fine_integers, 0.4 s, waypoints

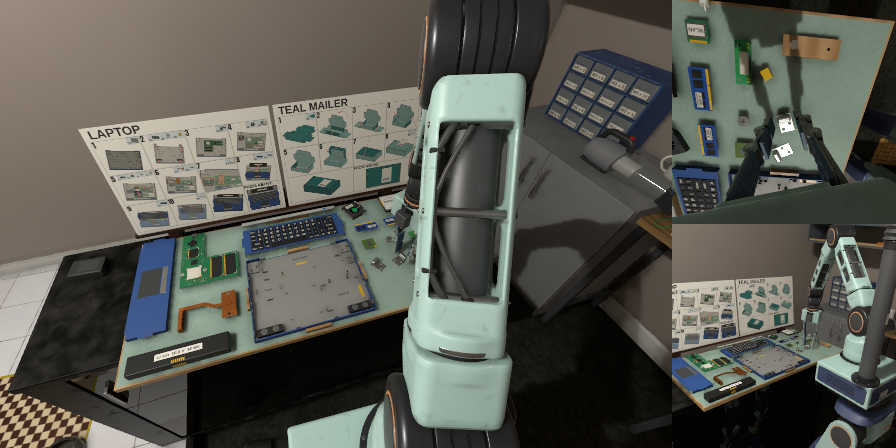R 454 -180 50, 0 0 -100, -92 -40 0, 36. Base. Camera -2 117 685, 68 -16 -72, -23 -97 0
45427,-17955,4987,-26258,17200,-3,3606,0,0,0

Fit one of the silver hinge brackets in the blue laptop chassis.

45499,-18017,4287,-26260,17196,-20,3609,0,0,0
